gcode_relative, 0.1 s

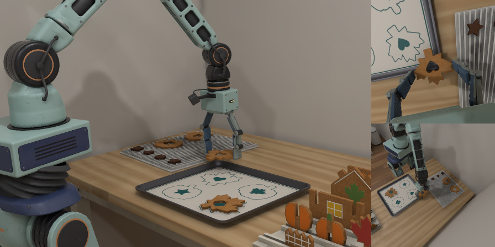R 484 -216 891, 1 0 -100, 17 99 1, 106. Base. Camera -763 -1098 1335, 76 61 -23, 62 -79 -7

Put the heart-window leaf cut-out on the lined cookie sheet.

G91 G1 X-18.4 Y-10.8 Z-2.0 A0.1 B-0.2 C3.1 S106.3
